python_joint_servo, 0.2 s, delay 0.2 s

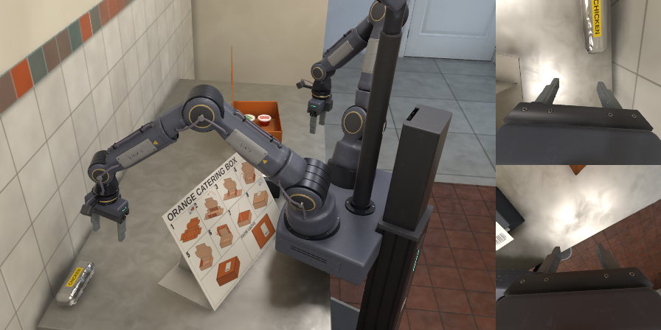R joints 19 3 -9 130 -27 41 -8, 279 -348 162, 0 0 -100, 0 -100 0, 70. L joints 12 44 -28 72 5 52 65, 531 478 123, 9 2 -100, 98 15 9, 74. Torso joints 556. Base. Camera -344 1165 1046, 44 -71 -55, -85 -53 2
right.servo_j([0.327, 0.050, -0.149, 2.275, -0.474, 0.709, -0.131])
right.gripper.move(0.070)
left.servo_j([0.212, 0.773, -0.496, 1.252, 0.085, 0.905, 1.131])
left.gripper.move(0.074)
torso.move(0.556)
base.move(0.000, 0.000, 0.000)

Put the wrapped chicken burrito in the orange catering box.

right.servo_j([0.327, 0.050, -0.149, 2.276, -0.475, 0.710, -0.130])
left.servo_j([0.393, 0.885, -0.489, 1.015, 0.169, 0.958, 1.148])
